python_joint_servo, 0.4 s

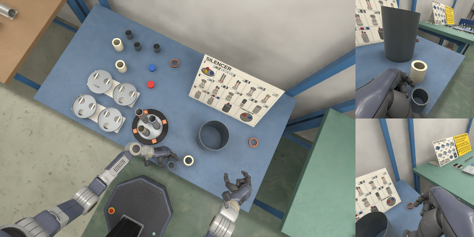R joints 61 27 -50 110 13 -75 68, 546 -325 336, 53 37 -77, 57 -82 0, 36, tips 15 11 124, 15 82 126, 6 44 74, -10 40 66, -21 39 59. L joints -14 20 3 47 62 -55 -36, 456 -63 41, -37 -61 -71, -86 51 1, 42, tips 15 -8 125, 15 -85 126, 6 -43 74, -10 -40 66, -21 -39 59. Torso joints 707. Base. Camera 494 -79 1260, 16 7 -98, 45 -89 1
right.servo_j([1.058, 0.480, -0.868, 1.928, 0.218, -1.316, 1.187])
right.gripper.move(0.036)
right.move_thumb(0.015, 0.011, 0.124)
right.move_index(0.015, 0.082, 0.126)
right.move_middle(0.006, 0.044, 0.074)
right.move_ring(-0.010, 0.040, 0.066)
right.move_little(-0.021, 0.039, 0.059)
left.servo_j([-0.247, 0.347, 0.047, 0.818, 1.083, -0.954, -0.634])
left.gripper.move(0.042)
left.move_thumb(0.015, -0.008, 0.125)
left.move_index(0.015, -0.085, 0.126)
left.move_middle(0.006, -0.043, 0.074)
left.move_ring(-0.010, -0.040, 0.066)
left.move_little(-0.021, -0.039, 0.059)
torso.move(0.707)
base.move(0.000, 0.000, 0.000)

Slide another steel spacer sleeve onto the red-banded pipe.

right.move_index(0.015, 0.081, 0.126)
left.servo_j([-0.265, 0.346, 0.050, 0.793, 1.109, -0.925, -0.668])
left.move_thumb(0.015, -0.007, 0.125)
left.move_index(0.015, -0.086, 0.126)
left.move_middle(0.006, -0.043, 0.075)
